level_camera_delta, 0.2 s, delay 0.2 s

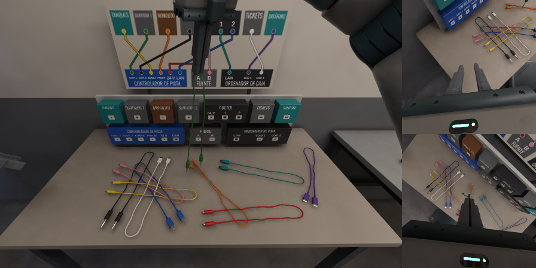R -8 124 473, -14 97 21, 84 1 54, 2. L -559 368 358, 32 82 47, 83 0 -56, 30. Base. Head 0 36. Camera 589, 0 59 81, 100 0 0

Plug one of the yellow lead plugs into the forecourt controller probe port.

R502447500501500500498 L500500500 B500500500
